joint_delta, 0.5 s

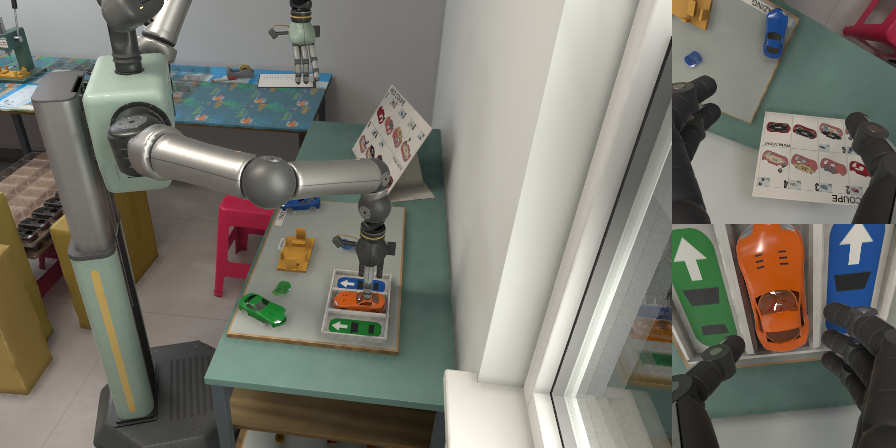R joints 97 50 -112 84 -72 8 56, 572 -356 96, 1 5 -100, 37 93 4, 63, tips 0 -42 145, 23 39 147, 0 39 147, -23 39 147. L joints 155 24 -139 95 -72 56 56, 513 217 453, -1 -4 -100, -1 100 -4, 103, tips 0 61 145, 23 -60 147, 0 -60 147, -23 -102 129. Torso joints 771. Base. Camera 223 -1397 995, 20 81 -55, 97 -23 2

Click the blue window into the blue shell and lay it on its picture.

R553499467514491530511500t500500500i500501500m500500500r500500500 L500500500500500500500501t500501500i500500500m500500500r500501501 B500500500
